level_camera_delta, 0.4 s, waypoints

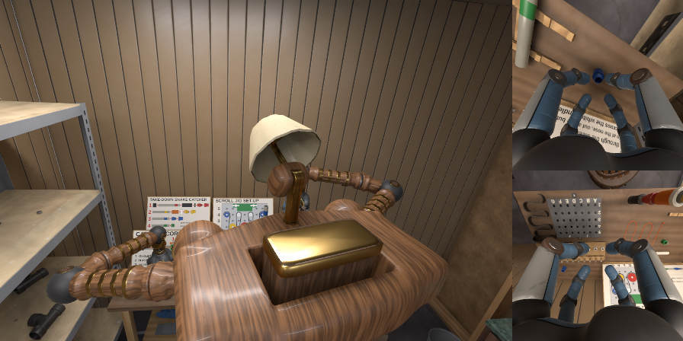R 243 728 1064, 0 100 0, -76 0 65, 50, tips 0 -35 179, 35 0 179, 0 35 179, -34 0 179. L -435 1043 946, 0 100 0, -19 0 -98, 46, tips 0 33 179, 33 0 179, 0 -33 179, -33 0 179. Base. Camera 1127, 2 39 92, 100 -5 0

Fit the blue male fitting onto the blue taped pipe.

R500500500500500500501t500500500i501499500m500500500r501501500 L500510500500500500490t500495498i493500497m500508497r509500496 B500500500
